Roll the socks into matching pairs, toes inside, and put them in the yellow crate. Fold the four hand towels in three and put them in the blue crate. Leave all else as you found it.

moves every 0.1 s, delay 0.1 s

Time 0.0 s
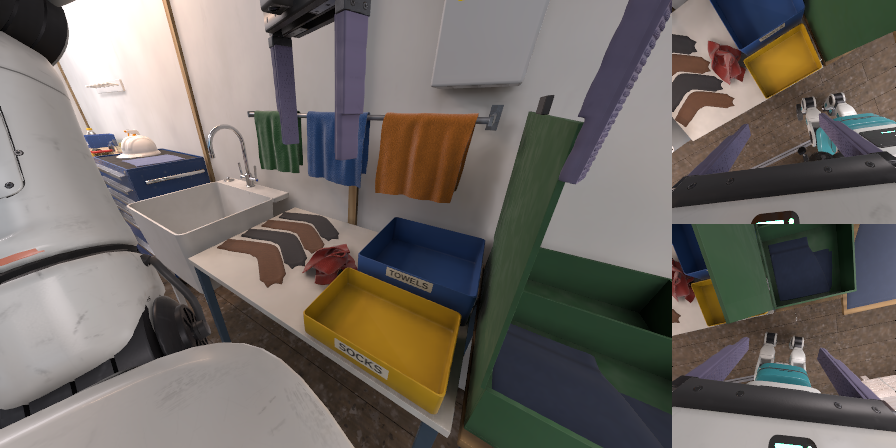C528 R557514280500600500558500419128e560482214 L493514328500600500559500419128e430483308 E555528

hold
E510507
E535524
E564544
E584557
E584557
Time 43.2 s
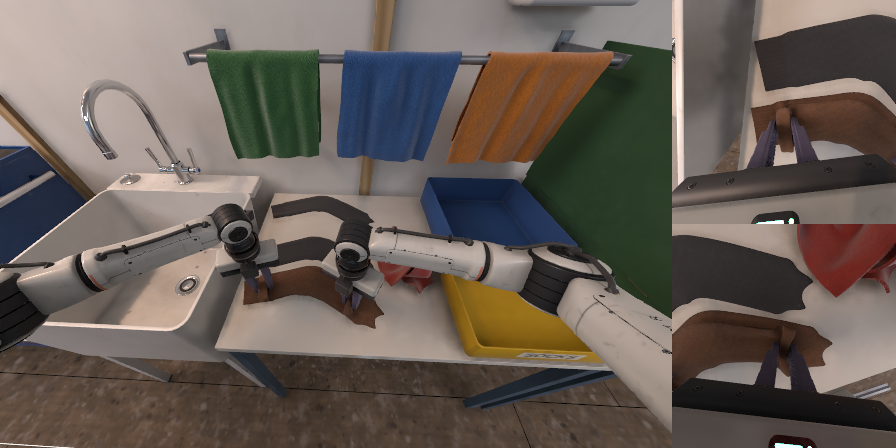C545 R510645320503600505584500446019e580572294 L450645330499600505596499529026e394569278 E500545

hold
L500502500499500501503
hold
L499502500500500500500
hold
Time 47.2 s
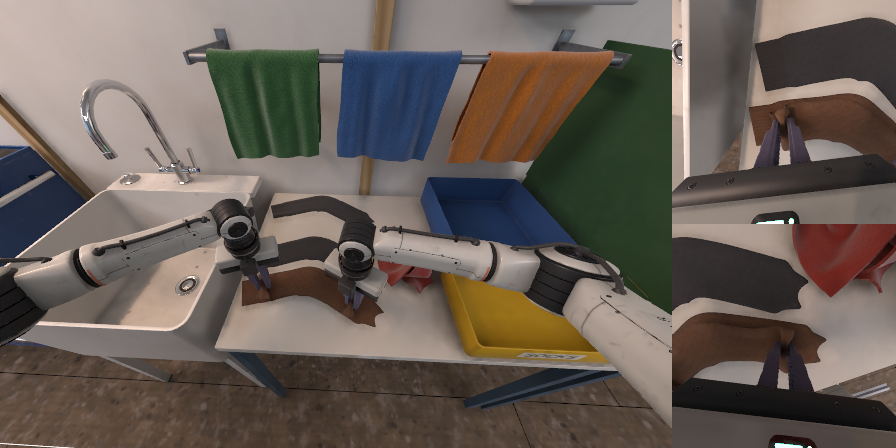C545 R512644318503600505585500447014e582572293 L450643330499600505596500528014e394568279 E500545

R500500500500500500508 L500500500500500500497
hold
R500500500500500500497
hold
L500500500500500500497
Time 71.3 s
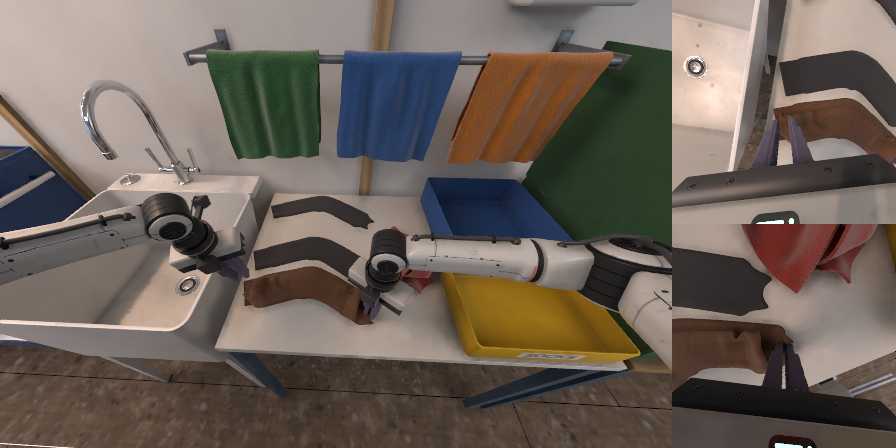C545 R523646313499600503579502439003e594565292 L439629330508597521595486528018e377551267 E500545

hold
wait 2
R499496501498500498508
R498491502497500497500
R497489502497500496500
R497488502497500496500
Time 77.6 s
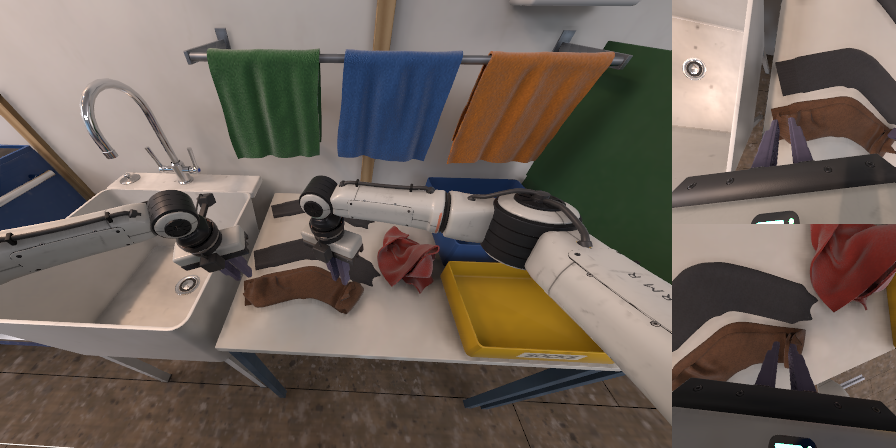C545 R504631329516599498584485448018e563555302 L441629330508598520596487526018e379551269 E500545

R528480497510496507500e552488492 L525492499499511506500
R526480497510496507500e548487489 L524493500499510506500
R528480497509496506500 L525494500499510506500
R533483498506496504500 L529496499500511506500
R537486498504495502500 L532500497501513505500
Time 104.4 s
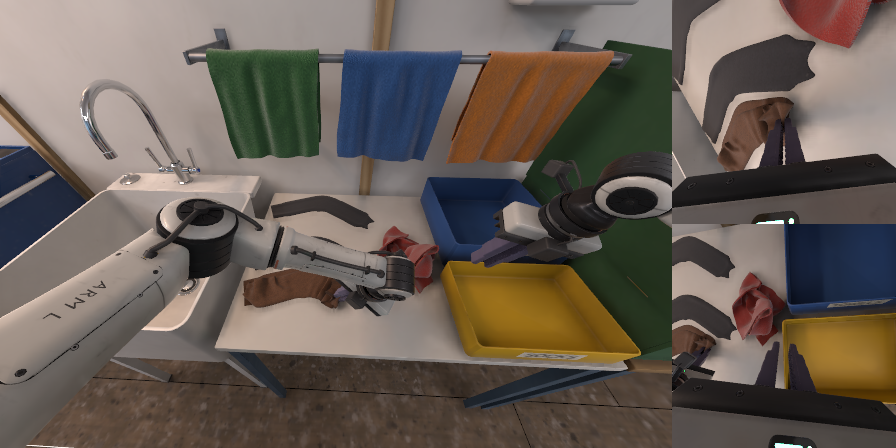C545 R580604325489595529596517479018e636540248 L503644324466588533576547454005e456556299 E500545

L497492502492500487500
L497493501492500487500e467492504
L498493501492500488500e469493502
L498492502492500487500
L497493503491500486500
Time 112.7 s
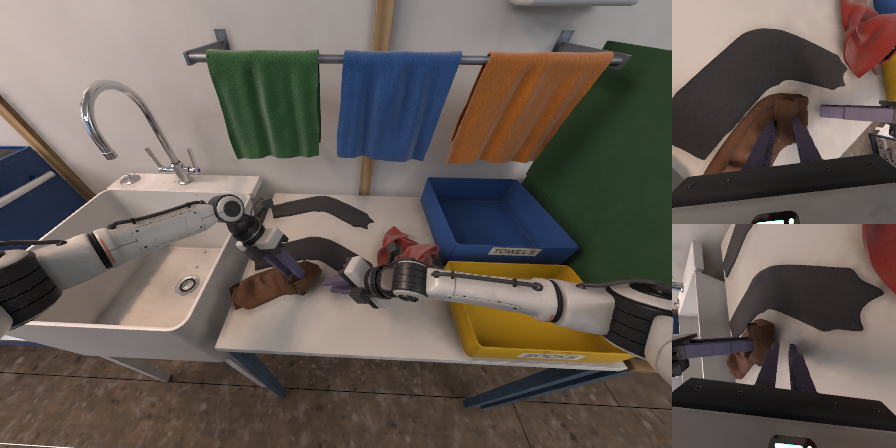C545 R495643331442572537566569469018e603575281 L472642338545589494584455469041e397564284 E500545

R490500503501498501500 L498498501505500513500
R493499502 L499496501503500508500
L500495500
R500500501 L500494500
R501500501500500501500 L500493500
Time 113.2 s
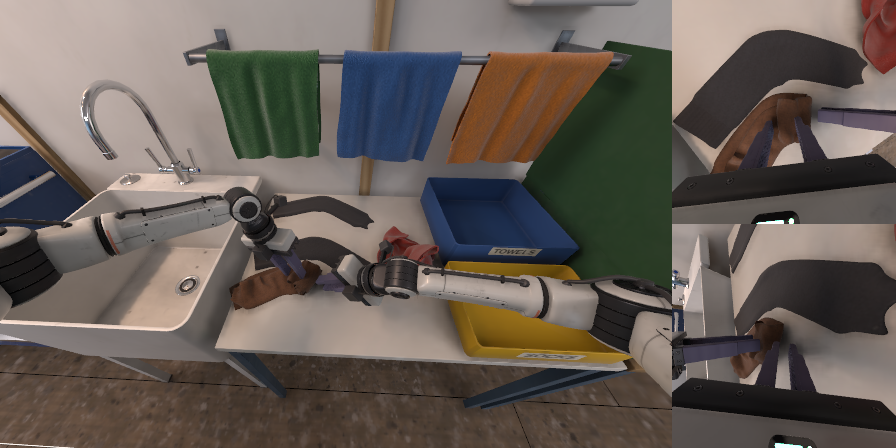C545 R491643332439571536565570472018e600576282 L471640338528596501590474466040e399558287 E500545

L500491500
L500489500
R500501499 L500489500
L500490500
R500500500 L500494500
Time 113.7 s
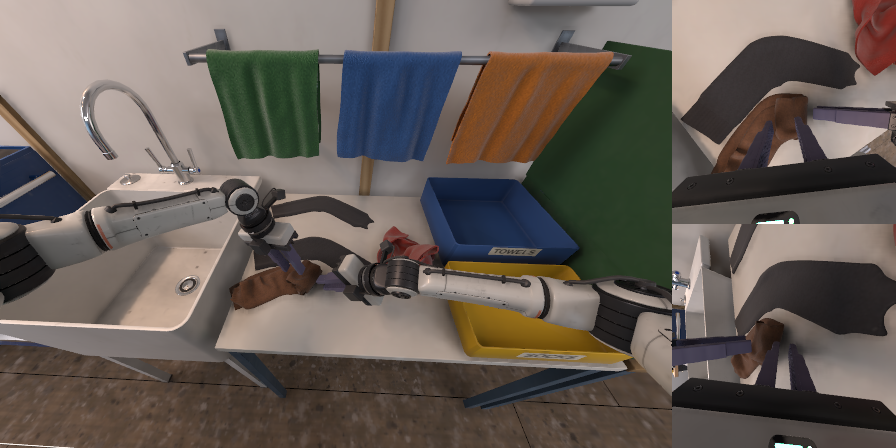C545 R491643333439570536565571472018e600576282 L471635338528596501590474466040e398556287 E500545

hold
L500500500
hold
hold
R507497497
R514494493
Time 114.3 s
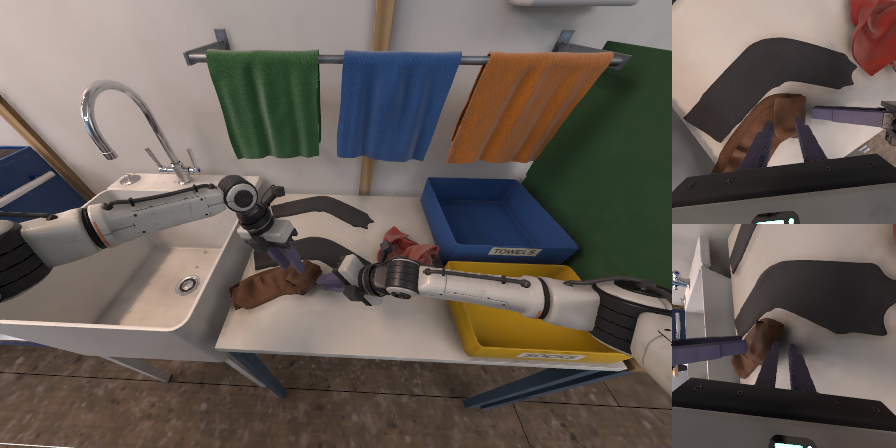C545 R491643332439570536565571472018e600576282 L471633338528596501590474466040e398556287 E500545

R517493492
R517493492
R517493492
R518492492500500499500e517487493
R525487491499500497500
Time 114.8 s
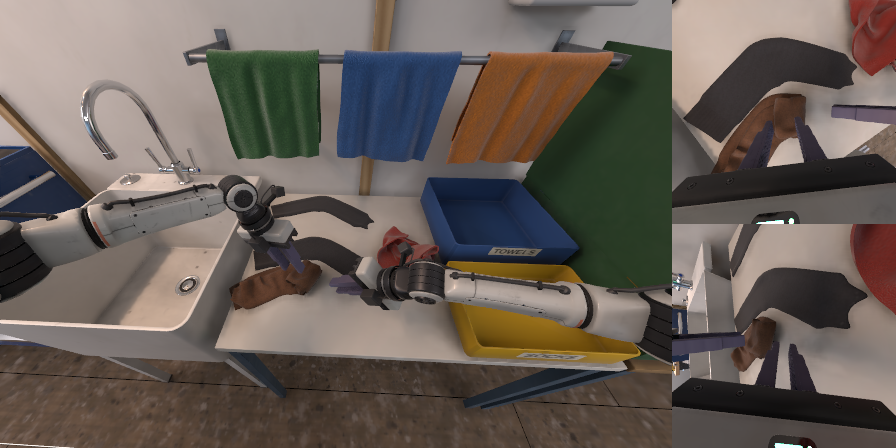C545 R501638328439570536565571472018e609573277 L471633338528596501590474466040e398556287 E500545

R532482489498499494500
R535480488498499493500
R536480488498499492500
R536480488498499492500
R536479488498499493500
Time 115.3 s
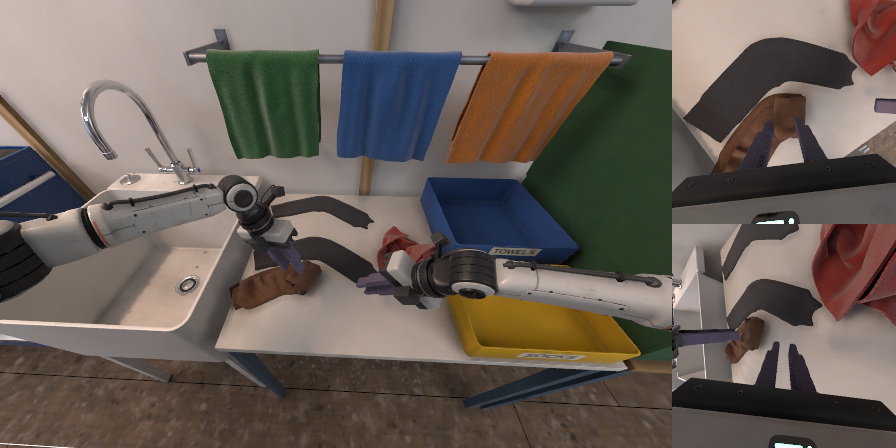C545 R517629323446577534572563471018e621560271 L471633338528596500590474466040e398556287 E500545

R536479488498499493500
R536480489498499492500
R537484494499498492500
R537487499500497492500
R537489501500497492500
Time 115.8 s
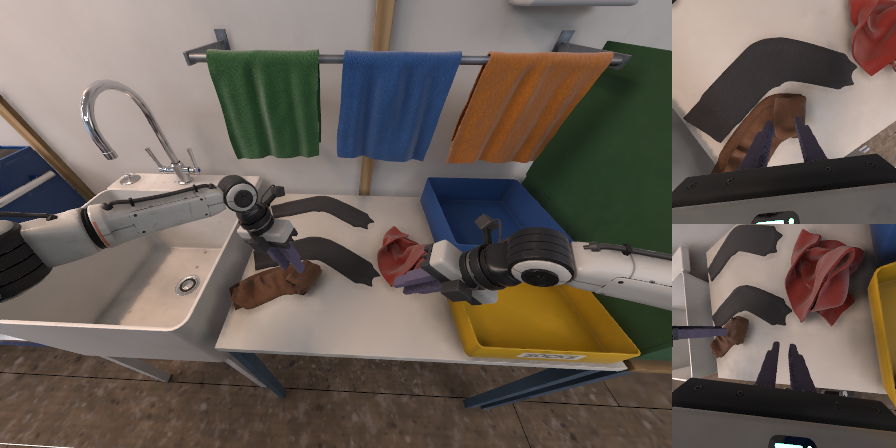C545 R540618317458585531582550472018e631549259 L471633338528596501590474466040e398556287 E500545

R537489502500497492500e508485483
R538489503500497492500
R535490502500497492500
R521494501499498495500
hold
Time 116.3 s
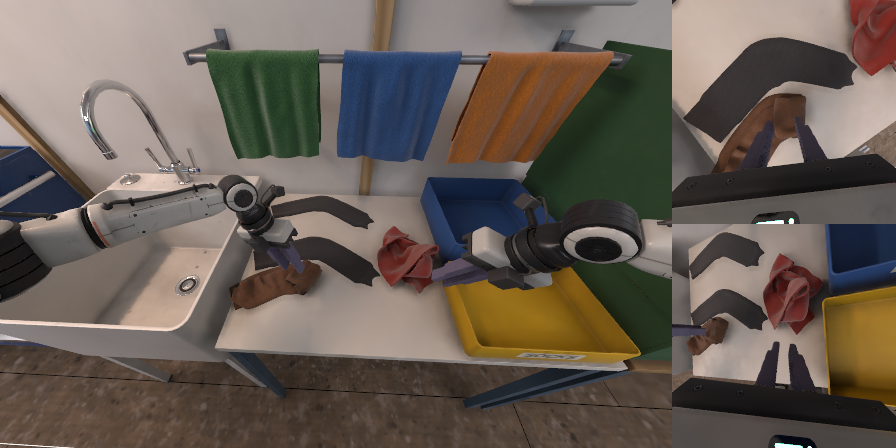C545 R558612318468590530589539477018e636542249 L471633338528596500590474466040e398556287 E500545

hold
hold
L506499498503502506514
L512499497505505511500
L515498497505505512500
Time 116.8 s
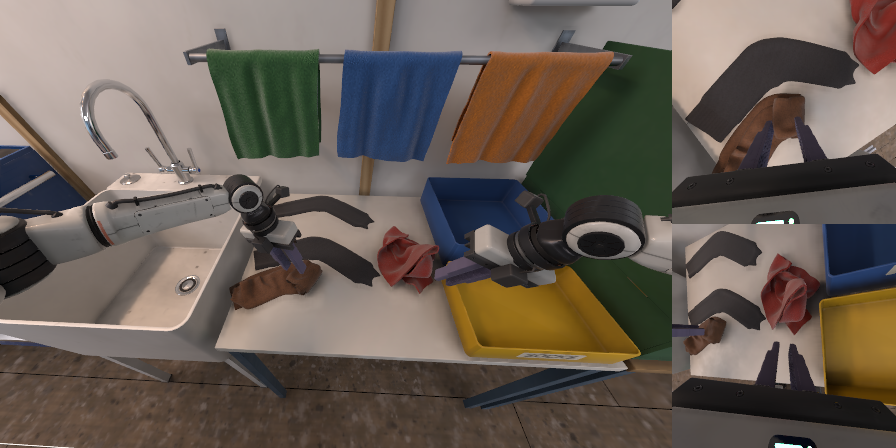C545 R560611318469591529590538477018e636542249 L473633338523597503591480463040e400555288 E500545

L514498497506505512500
R500500500 L513498497506505513500
L512499497505505512500e526490513
L509504498504503508500
L505510498503501505500
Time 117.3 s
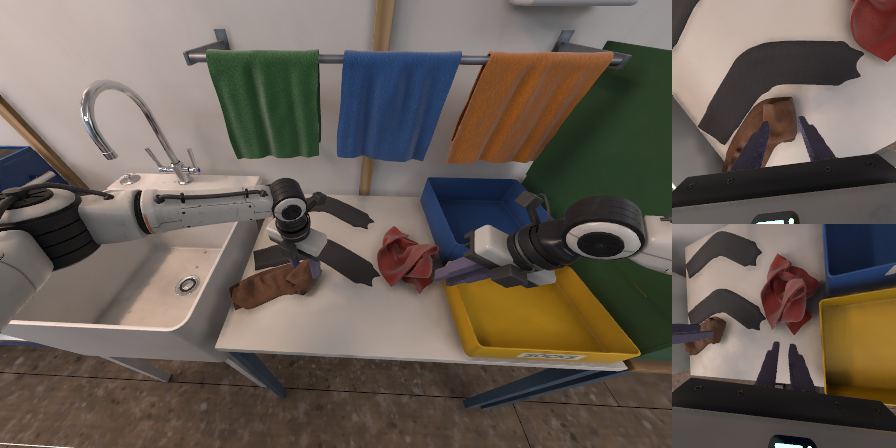C545 R560612318469591529590538477018e636542249 L480632337501599512589505454054e412551296 E500545

L502513498502500504500
L502513499502500504500
L502512499
L500511499
L499510500
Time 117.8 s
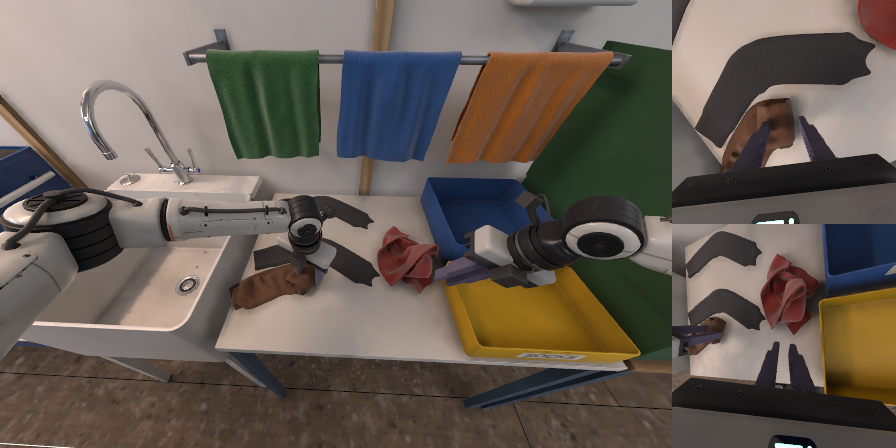C545 R560612318469591529590538477018e636542249 L481639336494599515588512454054e418553298 E500545

L500510500
L501510500
L500510500
L500506500
hold
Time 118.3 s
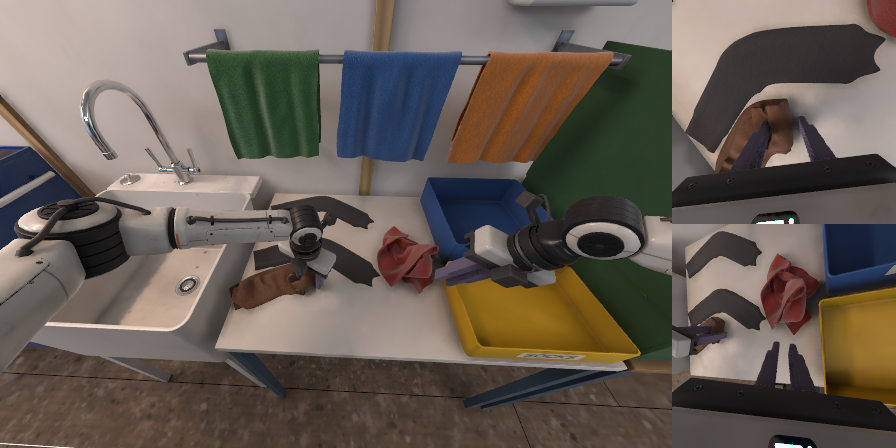C545 R560612318469591529590538477018e636542249 L481645336494599515588512454054e419556297 E500545

hold
L498500501501500502482
L496500502503500505500
L495501503503500506500
L495501503503500505500
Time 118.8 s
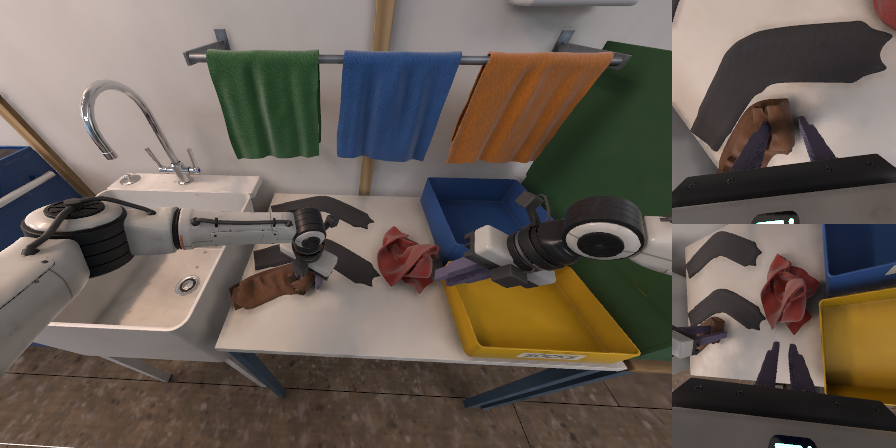C545 R560612318469591529590538477018e636542249 L480645336490598518587518454054e420556298 E500545

L496501502502500504500
L500500500500500501497
hold
hold
hold
hold
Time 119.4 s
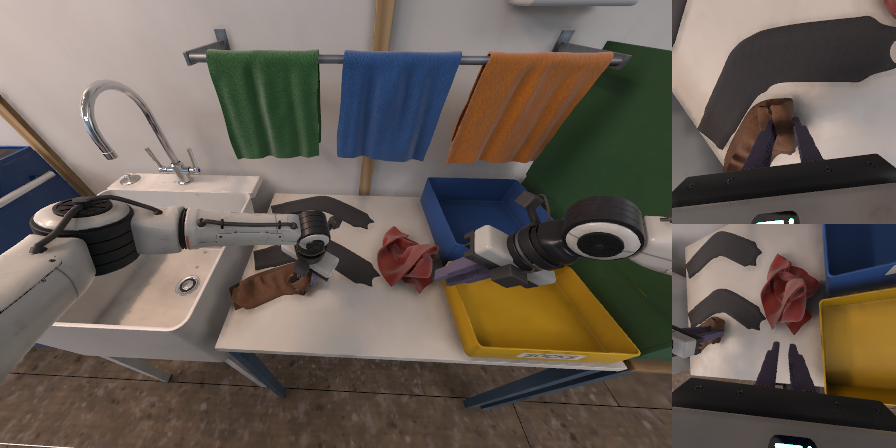C545 R560612318469591529590538477018e636542249 L479645337486597519587522455034e422556298 E500545

hold
L500501500500500500503
L500501499
L500501499
hold
L500501500500500500497
hold
L500501500500500500496
L500501500500500500509
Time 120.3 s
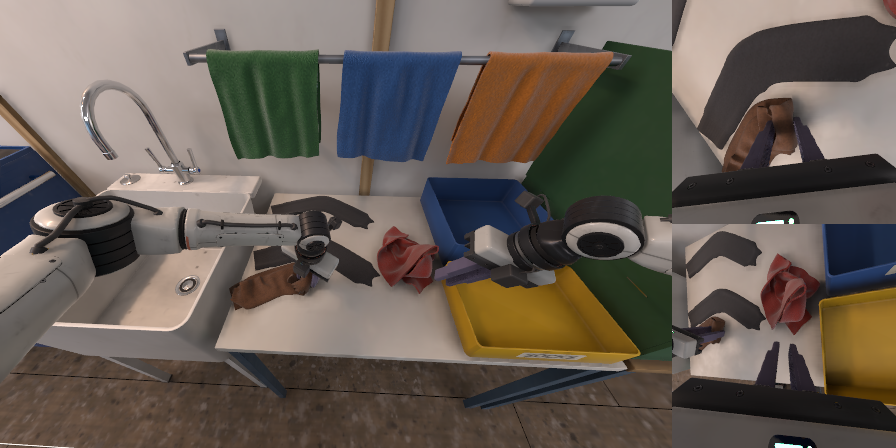C545 R560612318469591529590538477018e636542249 L479645337486597519586522455033e422556298 E500545

hold
hold
L499501500501500502490
L497501502503500505490
L495501502503500506490
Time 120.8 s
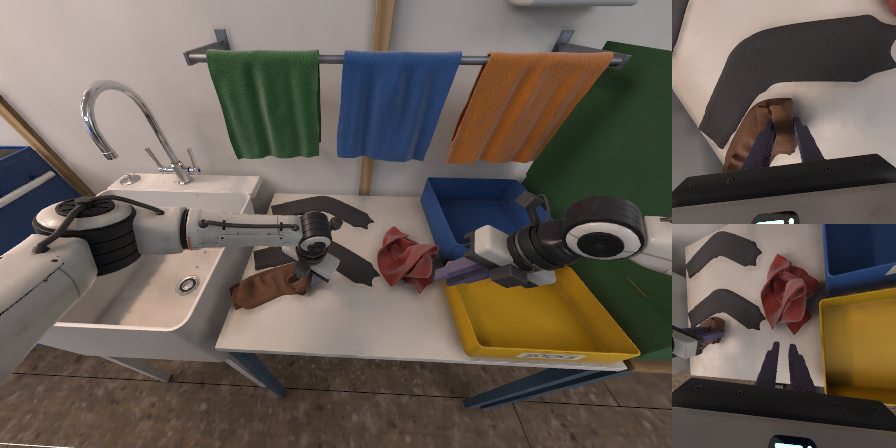C545 R560612318469591529590538477018e636542249 L479645337484596521586524455036e423556299 E500545

L494502503503500506500
L495502503502500504492
L498501502501500502500
hold
hold
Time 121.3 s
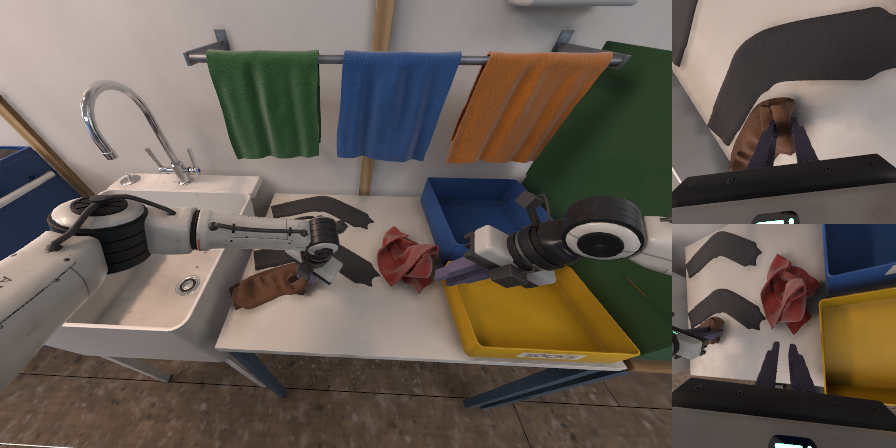C545 R560612318469591529590538477018e636542249 L478645337477594524584531456026e426556299 E500545

hold
hold
hold
L499501501501500501497
L498501501502500502509
L499501501502500503497e507497502
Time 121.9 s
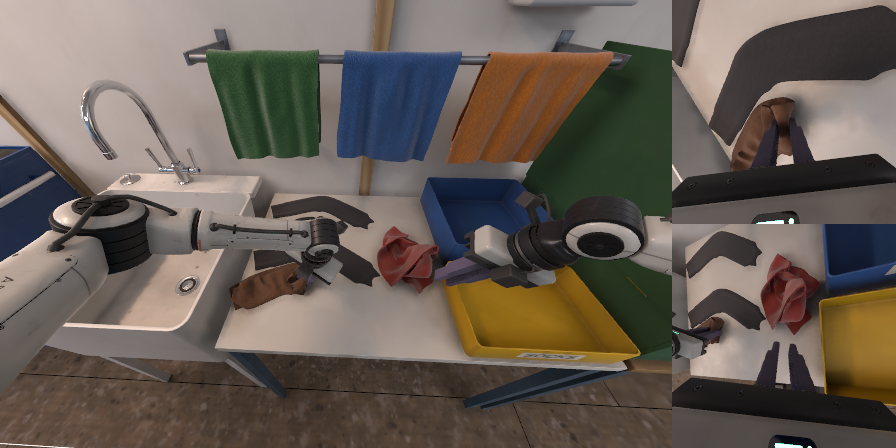C545 R560612318469591529590538477018e636542249 L478645338476594525584533456019e427556299 E500545

L498501501501500503500
L498501501501500503500
L498501501502500503500
L498501501502500503497
L498501501501500503500
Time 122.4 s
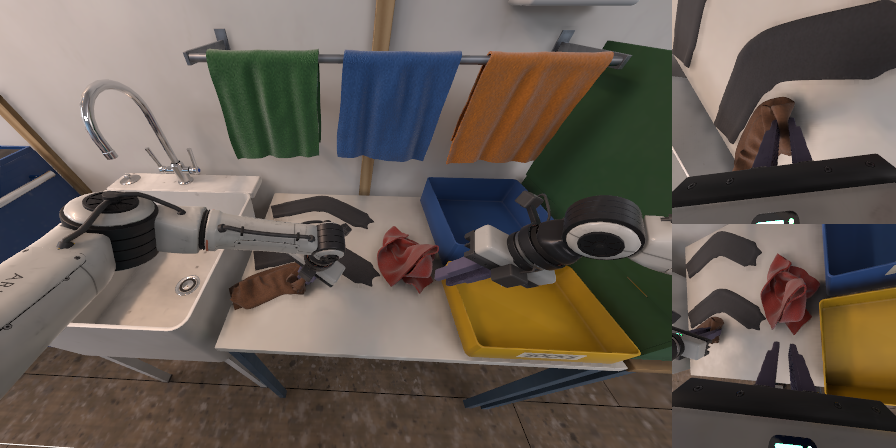C545 R560612318469591529590538477018e636542249 L477644338471592527582539457014e430555300 E500545

L499501501501500503500
L498501502502500503500
hold
hold
hold
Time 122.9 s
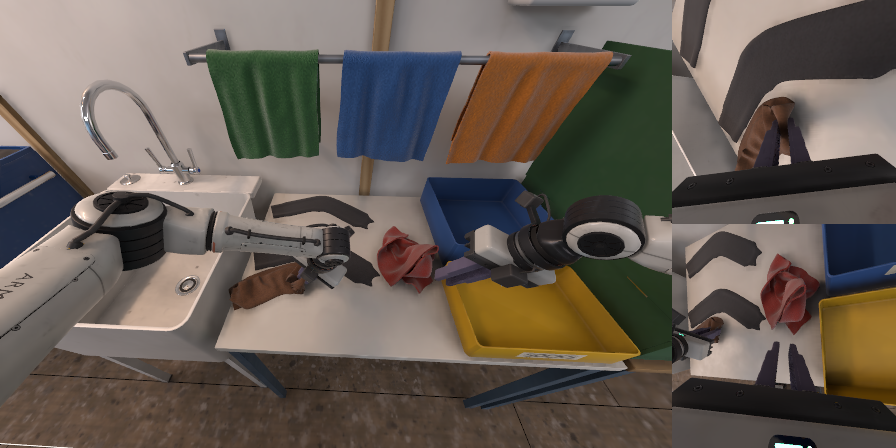C545 R560612318469591529590538477018e636542249 L477644338467590529580543458014e432555300 E500545

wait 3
L501497499498500496500
L505494496495500491500
L511494493495502491497
L516497490496504494496
L519499489497505495509
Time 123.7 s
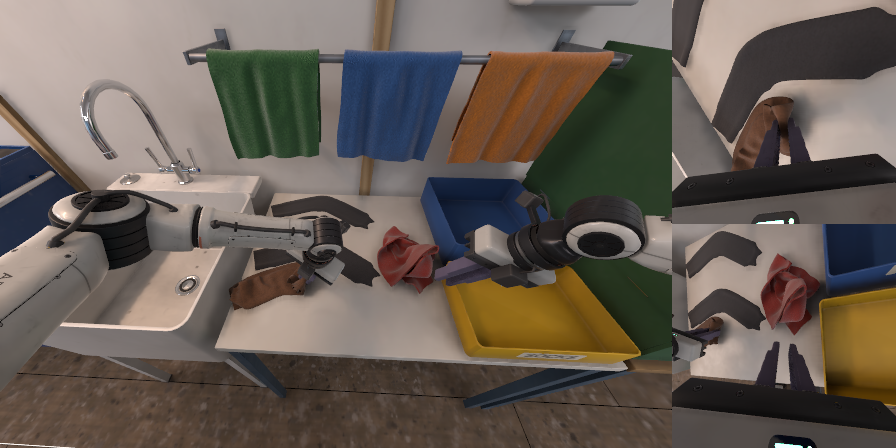C545 R560612318469591529590538477018e636542249 L480642336477594524583532455014e428554300 E500545

L519500489497505495500
L518500489497505494497
L518499489497506494497
L519499490497505495500
L520500491497504496500e506499501
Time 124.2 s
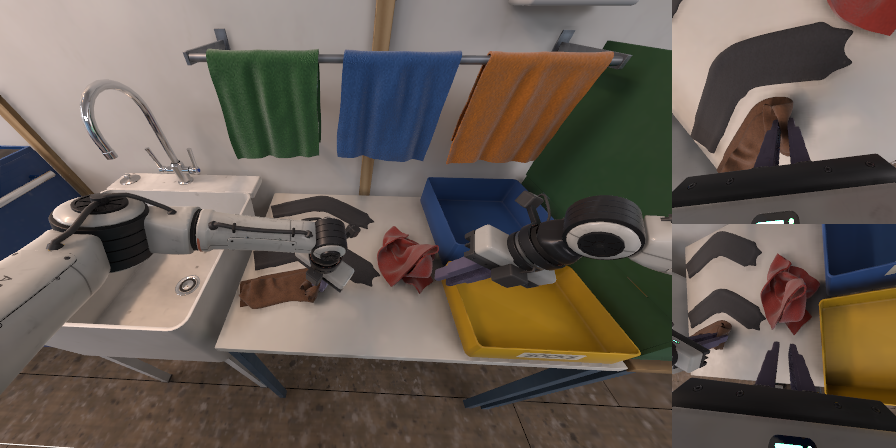C545 R560612318469591529590538477018e636542249 L490642330488597521581521445014e427555299 E500545

L520500491496505496497
L520499492496505496500
L520500492497504495497
L518500492497504496500
L511500495498503498500
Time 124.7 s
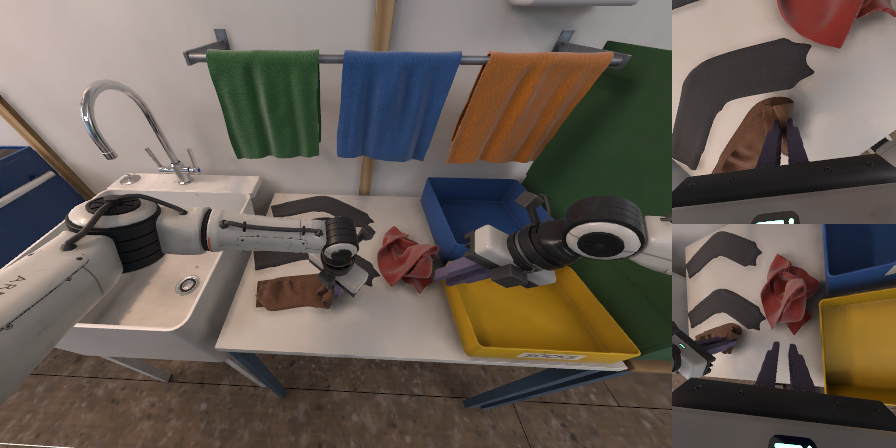C545 R560612318469591529590538477018e636542249 L500642326497599516578512438010e431556300 E500545

L504500499
hold
L500500500500500499496
L500500500500500499509
hold
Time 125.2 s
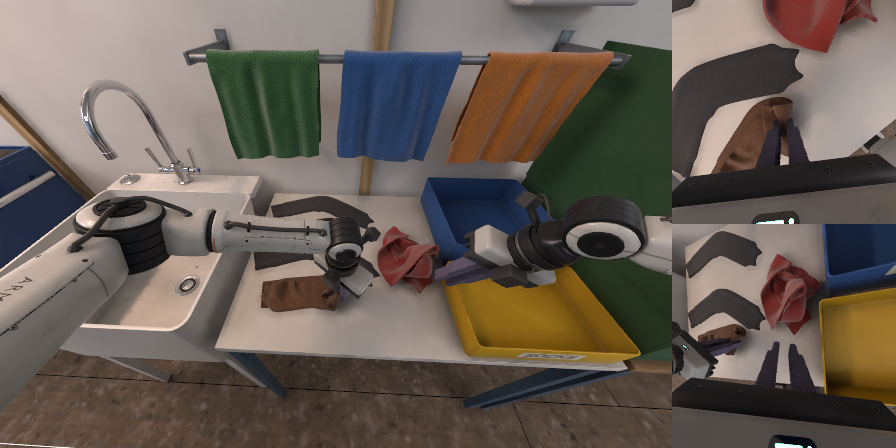C545 R560612318469591529590538477018e636542249 L504642324501599514576508435011e432557300 E500545

L500500500500500500497
hold
L500500500500500500497
hold
hold
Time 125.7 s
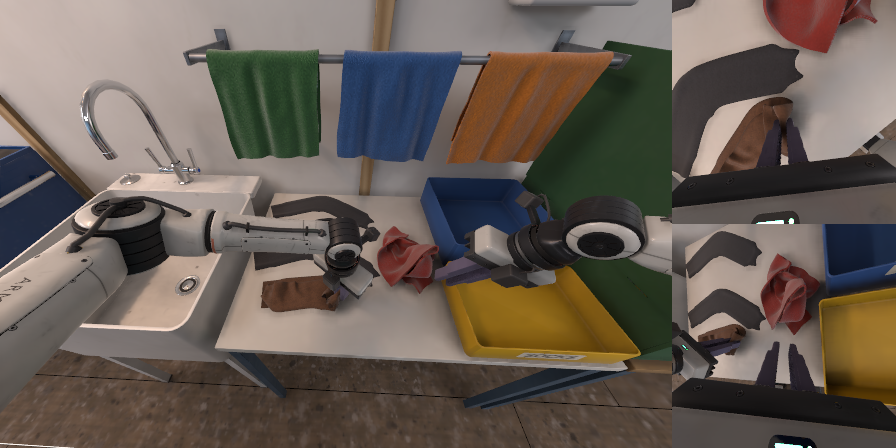C545 R560612318469591529590538477018e636542249 L504642324501599514576508436010e432557300 E500545

L498495501495498495500
L497490502490496489500
L495488503489495487500
L496489502490494486500
L495492501491492486496
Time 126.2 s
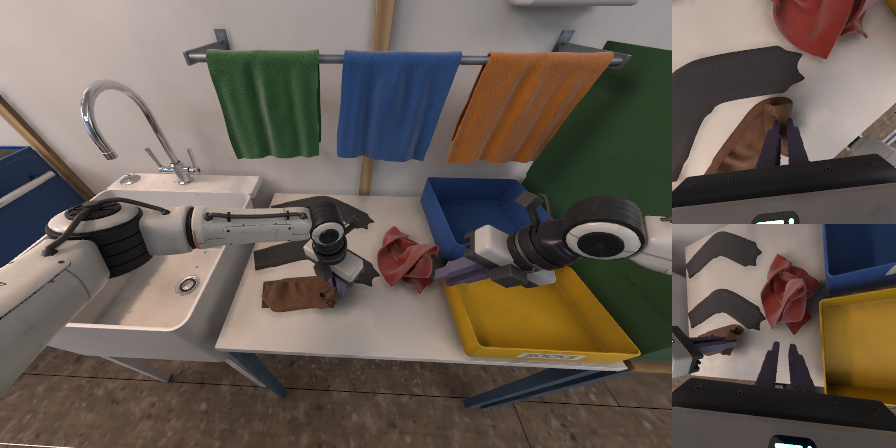C545 R560612318469591529590538477018e636542249 L503638325513599503579491440011e424558298 E500545

L493496501492491487509
L492497501492491487500
L492497502492491487500
L491497502493490487500
L491498501493490487500e476509484
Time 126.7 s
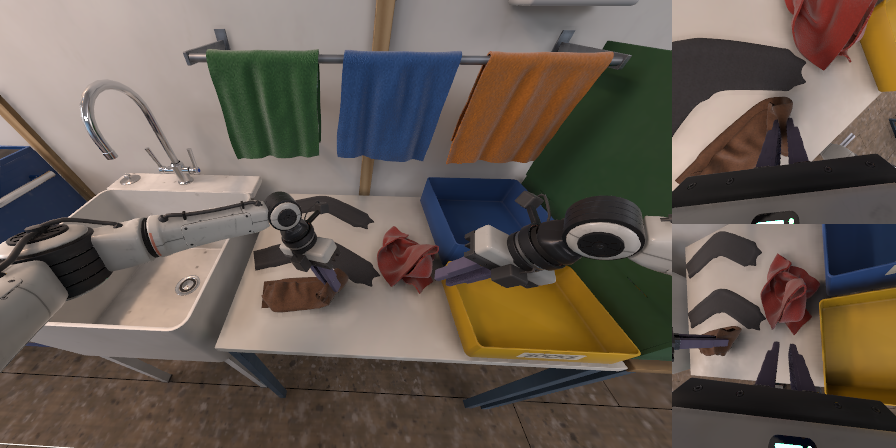C545 R560612318469591529590538477018e636542249 L499635326539592492582462457011e410563292 E500545

L491500500494490487500e477508483
L491502501496490488500
L491503500497490488500
L491503500497490488500
L491503500497490488500
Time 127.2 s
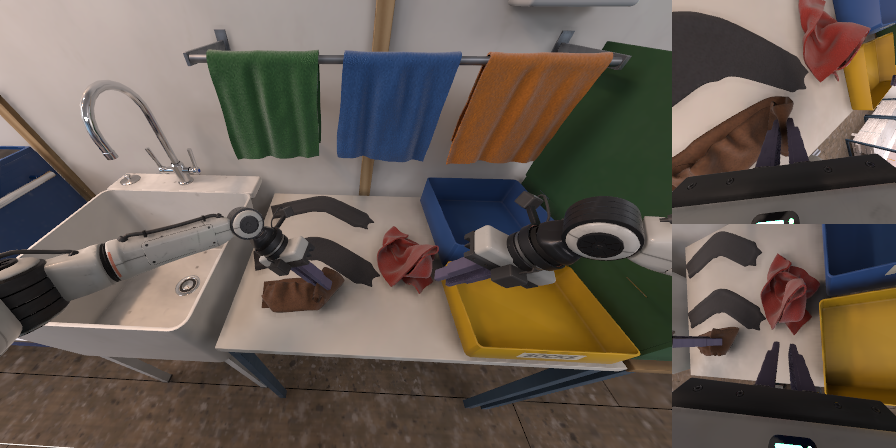C545 R560612318469591529590538477018e636542249 L494636326561579494576439477011e397568281 E500545

L491503499496489489500
L490504499497489490500
L490505500499489492500
L491506499500489492500
L493505499500489492500
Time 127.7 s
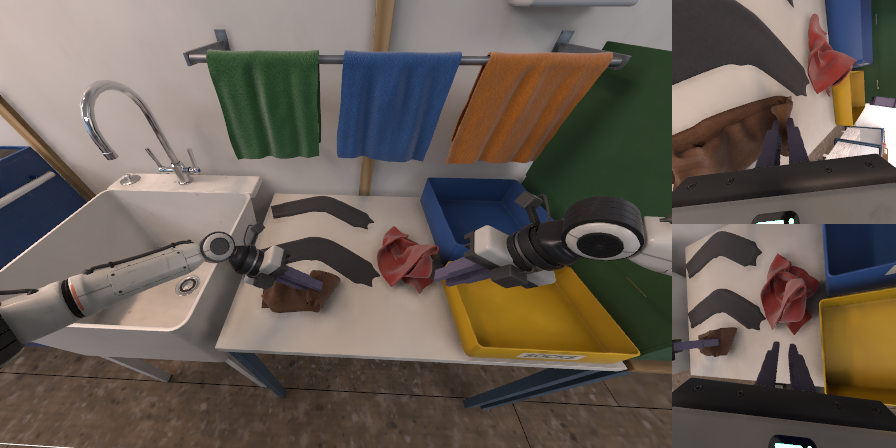C545 R560612318469591529590538477018e636542249 L488638326576565505566425495011e388574269 E500545

L495504500
L498501500500498499500
L500501500
hold
L500500500499500501513
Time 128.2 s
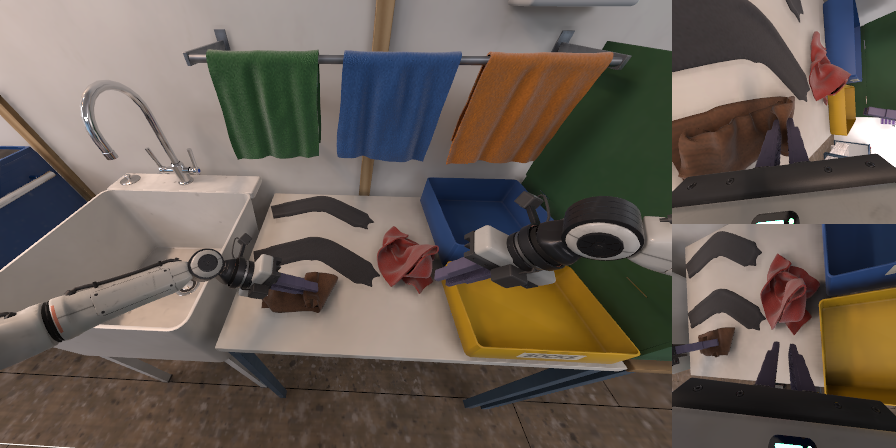C545 R560612318469591529590538477018e636542249 L486639326579560513560420501011e385576264 E500545

L497501500499501504500
L495502500500502508500
L493501500500502510500
L493501500500502510500
L496501500500502506500
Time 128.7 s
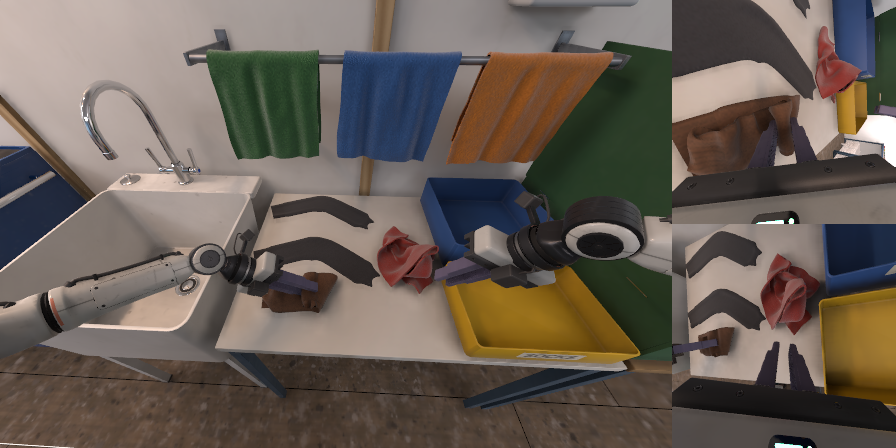C545 R560612318469591529590538477018e636542249 L484640326573568511568427500024e385573266 E500545

hold
hold
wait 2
L500500501
L500499501
L500499500
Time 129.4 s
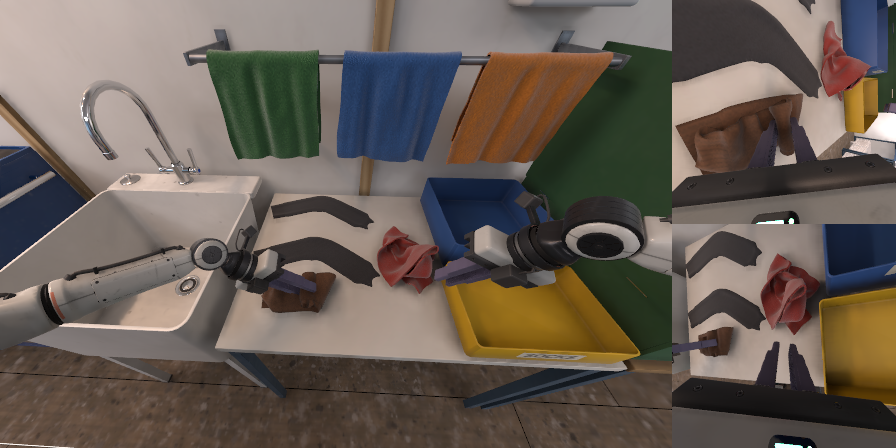C545 R560612318469591529590538477018e636542249 L483640326569571510572430499024e385571268 E500545

hold
hold
L498501500500500507515
L496501500500500514500e504485515
L496499500500500516500e506484518
L495500500500500515500e508488516
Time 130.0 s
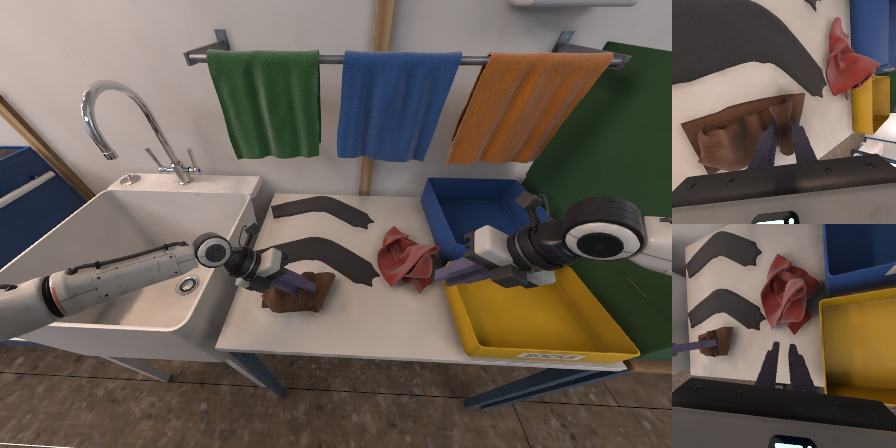C545 R560612318469591529590538477018e636542249 L482640326562578510579438499024e386568271 E500545

L496500500501500509500
hold
hold
hold
hold
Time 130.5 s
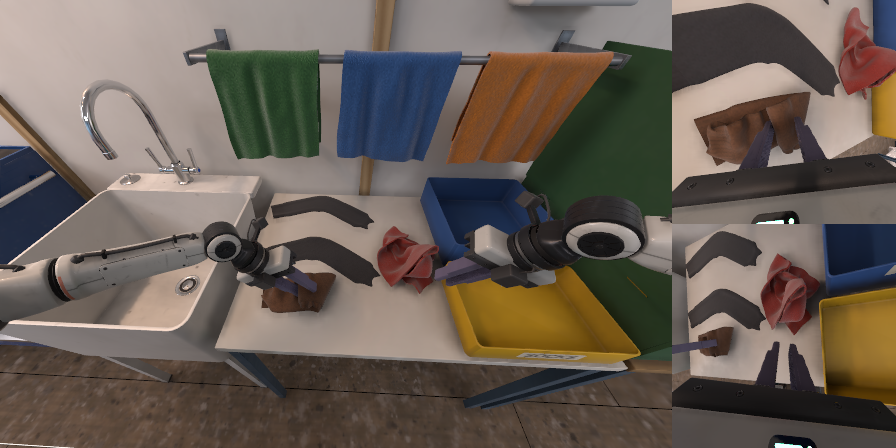C545 R560612318469591529590538477018e636542249 L481640326550586510586450499039e388565275 E500545

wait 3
L498501500500500506515
L496501500500500512500
L496500500500500514500
L496500500500500513500
L498500500500500508500
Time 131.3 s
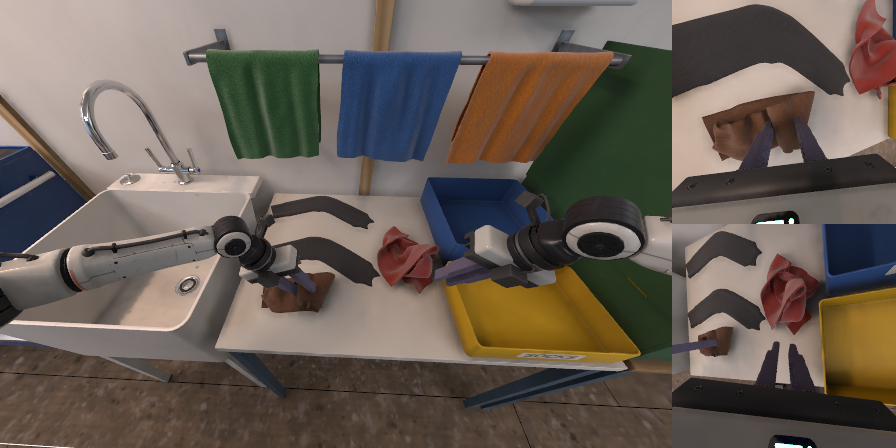C545 R560612318469591529590538477018e636542249 L479640326537592510593463499039e392563280 E500545

hold
hold
hold
hold
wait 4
L499492500500501504500
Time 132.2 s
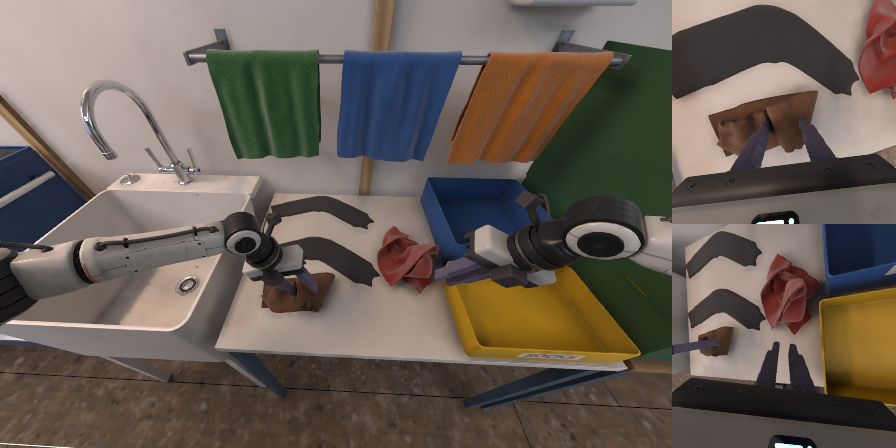C545 R560612318469591529590538477018e636542249 L479640326531595510595469499054e394562282 E500545

L499484500500502508500
L501482500501502509500
L500484500500502508500
L500490500500501505500
hold
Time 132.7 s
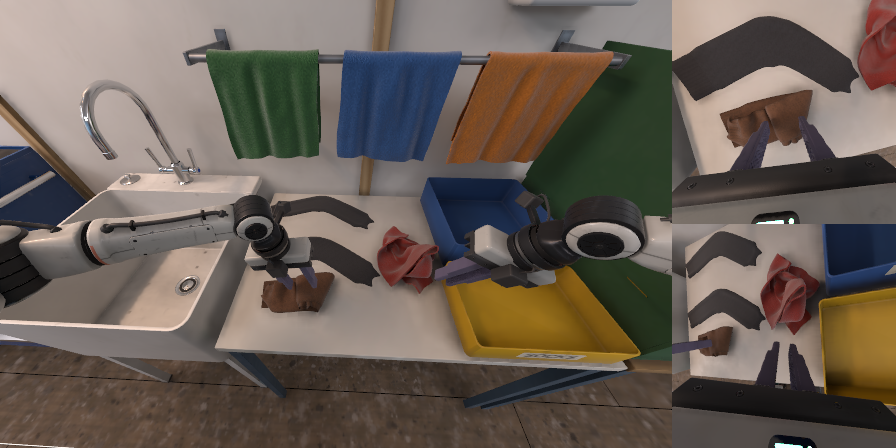C545 R560612318469591529590538477018e636542249 L479632326519598510598482496054e398558287 E500545

L500500500
hold
R498501501500500500526 L498499500
R484503503500498499500 L488492499503498499500
R470506506499495497500 L478484499505496499500e475489485
R463507508498494497500 L472481499506495498500e472486481
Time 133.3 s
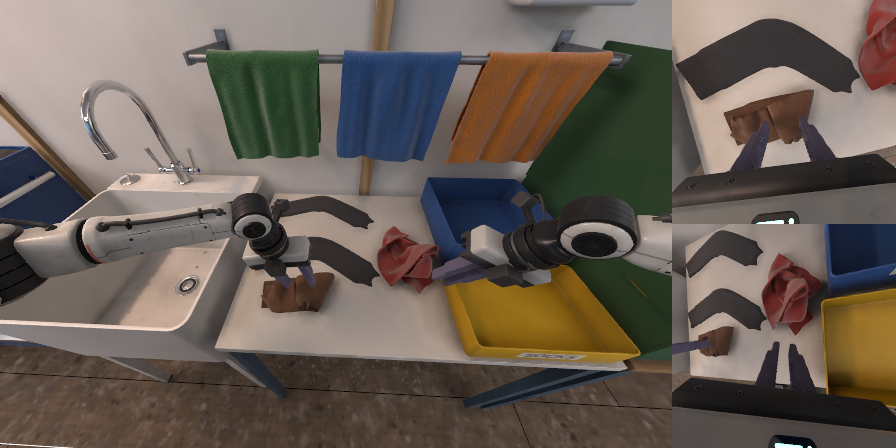C545 R557612319469591529590537478024e634542252 L476630325518598512598482497054e396556286 E500545

R463507508498494497500 L472481499506495498500
R464507507498494497500 L472481499506495499500
R463508507498495497500 L472482499506495499500
R460509508499495497500 L472485498506495499500
R457509508499494496500e462504539 L472488496506496499500
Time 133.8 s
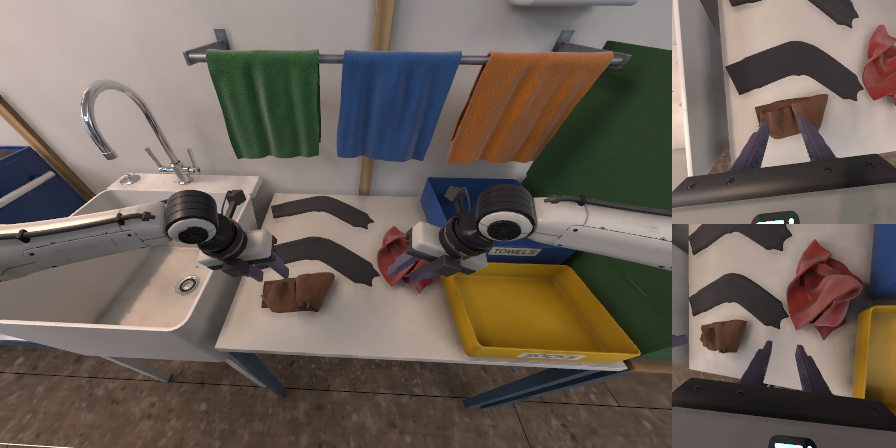C545 R536617323473594521594531487044e621546275 L461620325519595526598479504054e381550273 E500545

R456509508499494494500e456502539 L472489496506496499500
R456509508499494494500e453502535 L472489496505496499500
R456509508499494495500e453504529 L472489496505496499500
R456509508499494495500e450504525 L472489496505496499500
R456510507499495495500e448503521 L472490496505496499500
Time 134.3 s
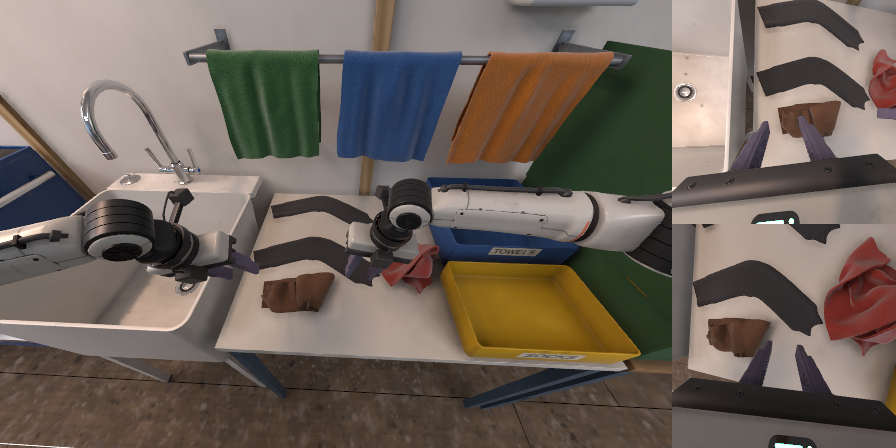C545 R512622327480597516598521497044e597548295 L445613322518591538597476509054e370546256 E500545

R458509507499495495500 L474490496505496498500
R464509506500495494500 L485494497503498499500
R470511504500496493500 L495498499
R473512504500497493500
R474511504500497493500
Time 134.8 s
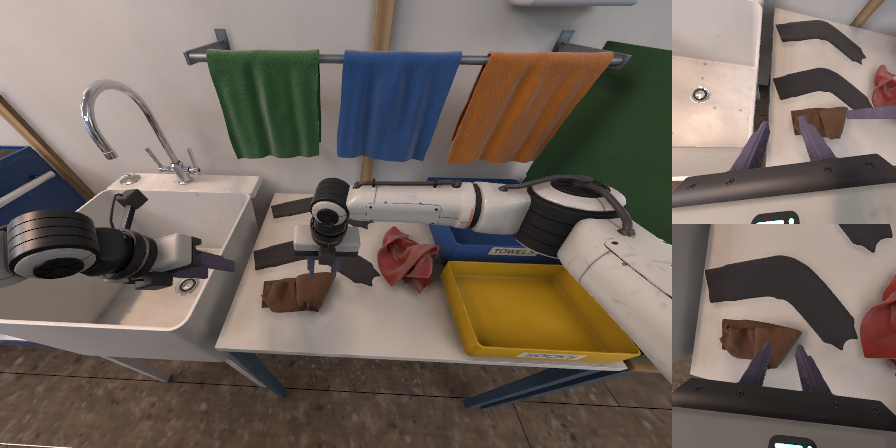C545 R492627330489599512599510506044e568550303 L435609321518587545596474512054e366543242 E500545

R474510503500497493500
R475511503499497494500
R485512502500498496500
R495512501
R500512501 L501500500
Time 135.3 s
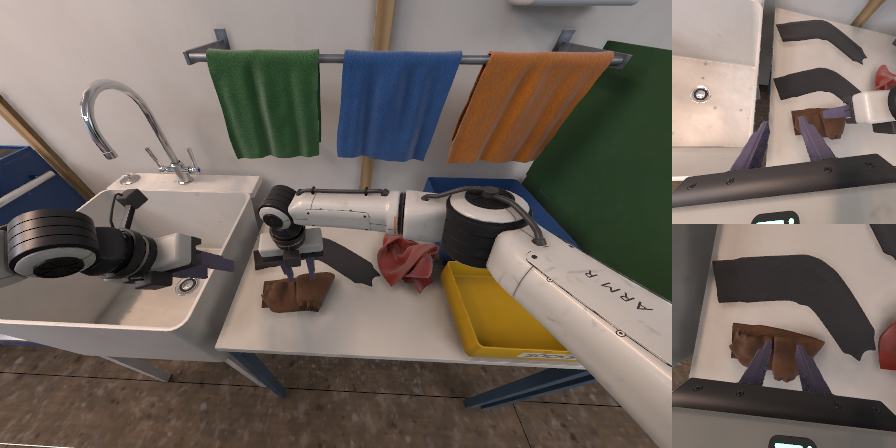C545 R478634332503599510599496512044e546553301 L435609321518588545596474513054e366543242 E500545

R501512500e501504499
R500512500e499503499
R500512501e497503499
R500512500e499506498
R500511500
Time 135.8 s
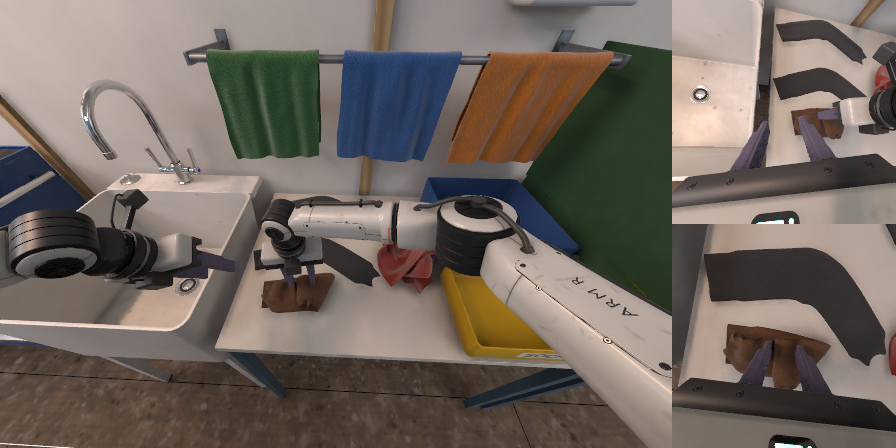C545 R477641332502599511599496512044e544555300 L435609321518588545596474513054e365543242 E500545

R500507500
hold
hold
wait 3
R502501500500500500478
R504501500
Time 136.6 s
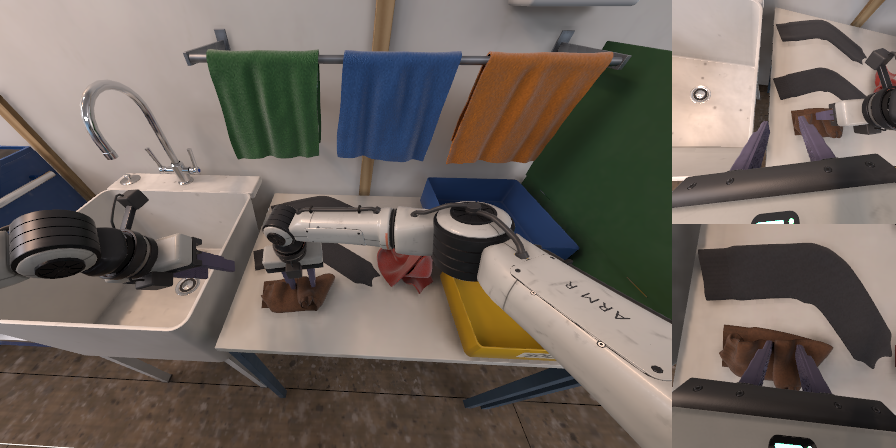C545 R477644332502599511599496512044e544557299 L435609321518588545596474513054e365543242 E500545

R505501501
R504500501
hold
R502501500
hold
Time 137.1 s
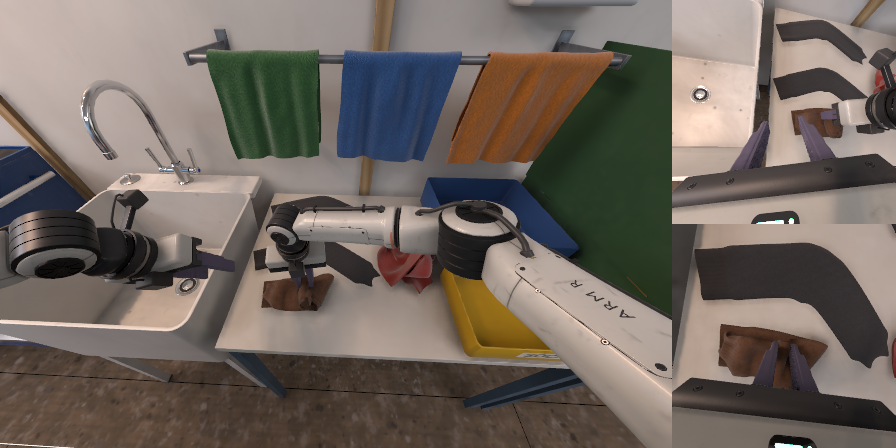C545 R479643332502599511599496512022e546557300 L435609321518588545596474513054e365543242 E500545

R501501500
R501501500500500500497
R501501500500500500508
hold
R501501500500500500508
R501501500500500500508
